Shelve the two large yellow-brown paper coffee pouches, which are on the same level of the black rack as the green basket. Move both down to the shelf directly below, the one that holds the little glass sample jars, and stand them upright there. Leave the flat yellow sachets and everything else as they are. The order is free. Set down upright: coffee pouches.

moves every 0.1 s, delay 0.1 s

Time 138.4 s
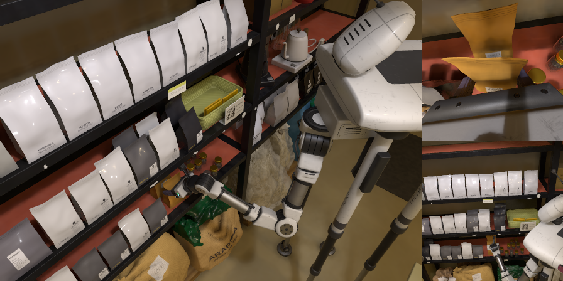C544 R455782468433561541552500585072e575779420

hold
hold
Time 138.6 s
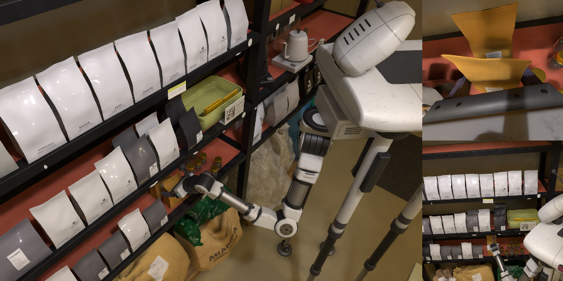C544 R455782468433562541552500585096e575779420

hold
hold
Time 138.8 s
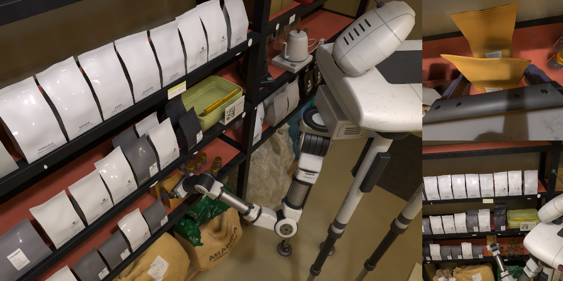C544 R455782468433562541552500585110e575779420

hold
R508498495500500501500
R518496489501500503500
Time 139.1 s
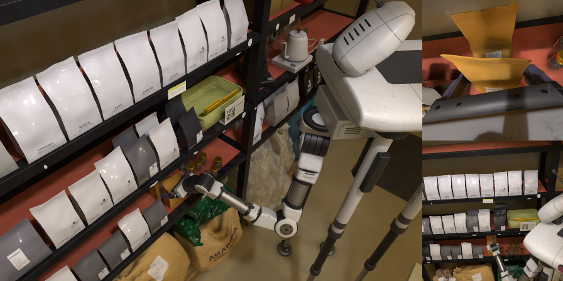C544 R455782468433562541552500585110e575779420

R528492484502500503500e534512515
R533489482503500504500e539506503
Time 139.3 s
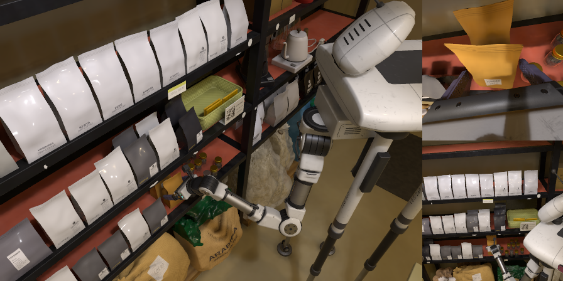C544 R460781465431559542552500585110e580781422

R537488479503500504500e542498486
R537490478502500503500e543493479
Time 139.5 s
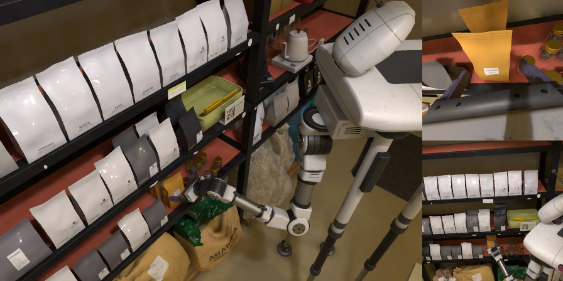C544 R467779461429556543552500585110e588783424

R531493481502500502500e536492482
R523495485e527492487
